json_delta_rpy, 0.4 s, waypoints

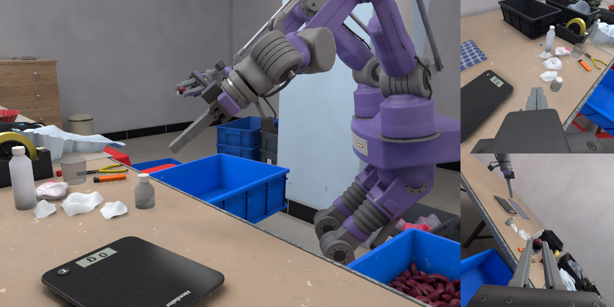R 587 176 209, 33 94 -8, 73 -21 65, 19. L 506 661 159, 75 0 -66, 10 -99 11, 0. Camera 355 1376 333, 7 -96 -25, -100 -7 0

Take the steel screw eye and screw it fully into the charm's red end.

{"right": {"position": {"x": 4.0, "y": -8.9, "z": -1.2}, "rotation": {"roll": 10.1, "pitch": 19.1, "yaw": -3.4}, "grip": 0.11}, "left": {"position": {"x": 16.2, "y": -112.9, "z": 41.5}, "rotation": {"roll": 2.9, "pitch": -16.5, "yaw": -12.5}}}
